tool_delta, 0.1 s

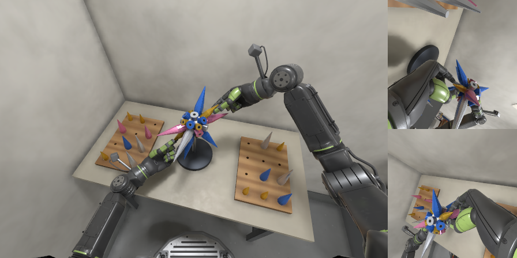R 73 417 413, -81 51 -30, 4 54 84, 8, tips 11 30 124, 17 62 125, 6 45 62, -10 43 56, -22 41 51. L -74 526 353, 72 -59 36, -27 -72 -65, 8, tips 15 -30 124, 16 -62 125, 7 -45 62, -10 -43 56, -22 -41 51. Base. Head 0 52. Camera 1417, 0 79 61, 100 0 0

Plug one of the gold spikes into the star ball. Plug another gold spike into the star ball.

R497498476501498498504t502497501i499503500m500499505r500499503l501499503 L500507467500492504504t500502500i500498500m500501504r500502504l500501503 B500500500 E500500
